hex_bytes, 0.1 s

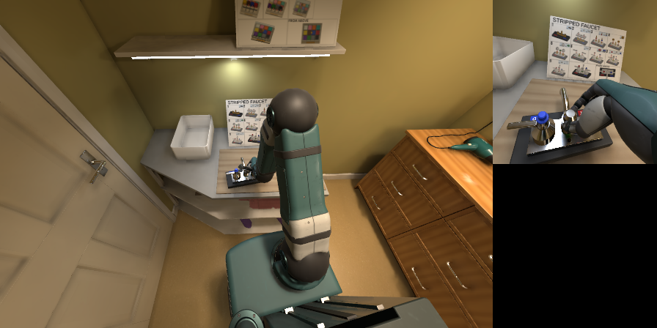R 0 715 530, -48 86 18, 35 0 93, 11, tips 14 28 124, 15 64 125, 7 44 64. Base. Head -12 52. Camera 821, 0 78 62, 100 0 0

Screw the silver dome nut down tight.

7FA7FE800800800800FFF800800800800800800800800800800800800800800
